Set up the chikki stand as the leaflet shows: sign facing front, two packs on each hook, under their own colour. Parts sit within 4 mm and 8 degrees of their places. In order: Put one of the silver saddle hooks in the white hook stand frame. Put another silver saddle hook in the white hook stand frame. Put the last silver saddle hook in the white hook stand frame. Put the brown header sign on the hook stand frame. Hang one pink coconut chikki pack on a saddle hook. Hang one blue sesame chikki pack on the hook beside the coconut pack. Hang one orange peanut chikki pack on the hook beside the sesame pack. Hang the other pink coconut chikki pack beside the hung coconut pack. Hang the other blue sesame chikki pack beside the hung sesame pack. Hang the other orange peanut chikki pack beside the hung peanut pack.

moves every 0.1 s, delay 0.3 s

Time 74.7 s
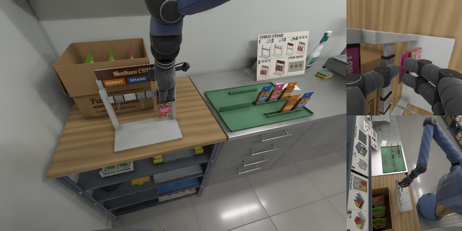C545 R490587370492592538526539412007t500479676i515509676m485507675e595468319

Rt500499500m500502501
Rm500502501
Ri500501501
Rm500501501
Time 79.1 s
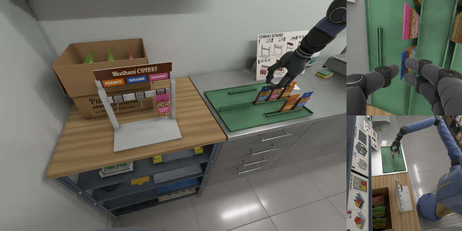C545 R626600411492595532522533408009t500480677i515511678m485511678e666501281

R498513501
R498509499e501505502
R498504498
hold
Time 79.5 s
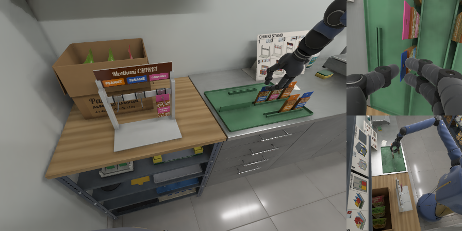C545 R626604412492594532522533408009t500480677i515511678m485511678e667503282

hold
R499499500
R499499500
hold
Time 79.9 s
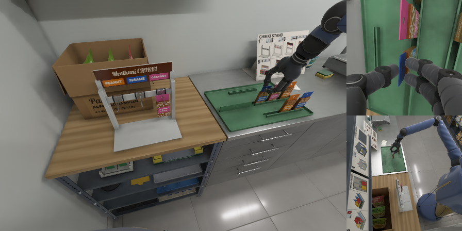C545 R626606411492594532522533408009t500480677i515511678m485511678e667503282

Ri500494497m500494497
hold
Ri500494497m500494497
Ri500495498m500495498
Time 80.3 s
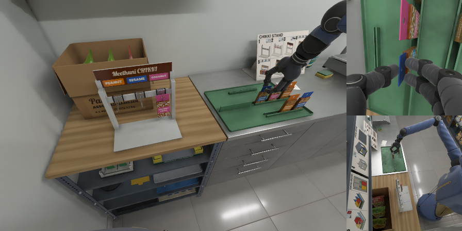C545 R626606411492594532522533408008t500480677i515510677m485510677e667503282

Ri500496498m500496498
Ri500497498m500496498
Rt500501500
Rt500502499i500497498m500497498
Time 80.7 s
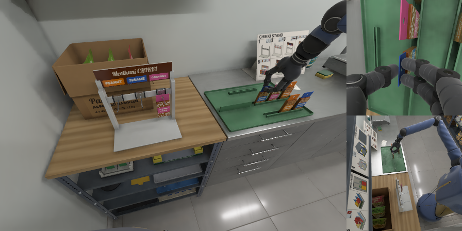C545 R626606411492594532522533408002t500479677i515503674m485503674e667503282

Rt500503499i500496498m500497498
Ri500495498m500497498
Rt500504498i500495497m500497498
Rt500505498m500496497
hold
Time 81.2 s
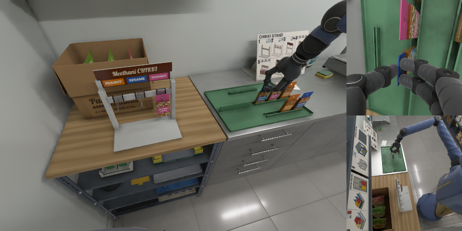C545 R626606411492594532522533408000t500479677i515501673m485501673e667503282

R499493499t500506498i500497498m500496497
R499483499
R498474499
R498469499
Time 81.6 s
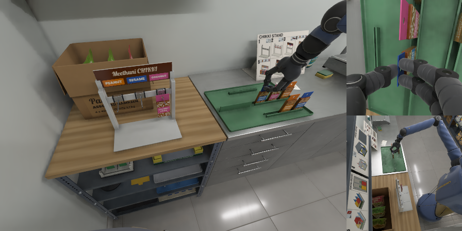C545 R626605411492594532522533408000t500480676i515500672m485500671e667503281

R498471500
R499477500
R498485500
hold
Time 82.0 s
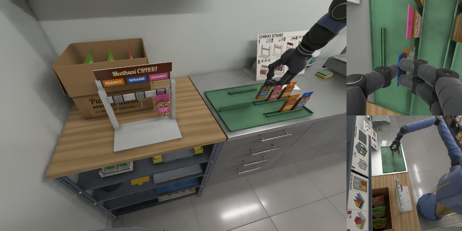C545 R626594411492594533522534408000t500480676i515500672m485500671e666498280

hold
hold
R499498499
R497498498
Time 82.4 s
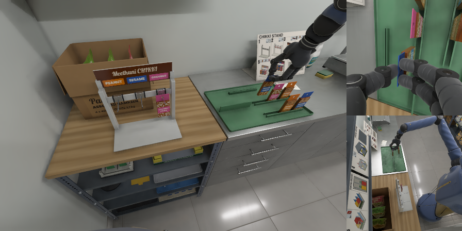C545 R626591412492594532522533408000t500480676i515500672m485500671e665497280

R487497493e499498500
R476497487e499496498
R464495481
R456495476500499500500
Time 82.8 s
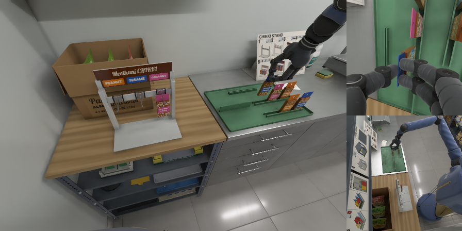C545 R624591410492594532522533408000t500480676i515500672m485500671e665496279

R452495474
R450496473
R450496474500500500500e495493503
R451496474e493491504
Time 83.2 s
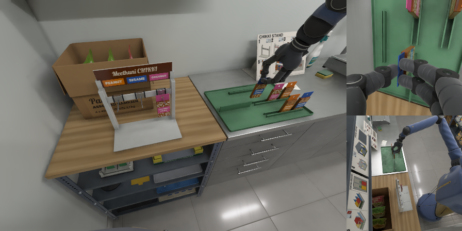C545 R607590402492594533522534409000t500480676i515500672m485500671e664494278

R450495473e492491505
R451495473e491492507
R451495472e490492508
R451496472e488491510
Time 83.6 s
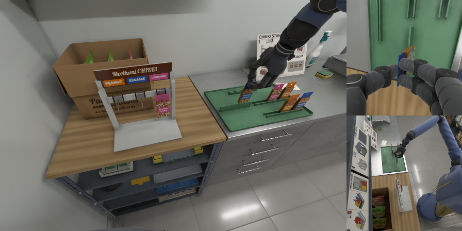C545 R587589391493594534522534409000t500480676i515500672m485500671e661489280

R451496473e486490511
R451495473e484489512
R451495472e482489514
R451495472e480488515
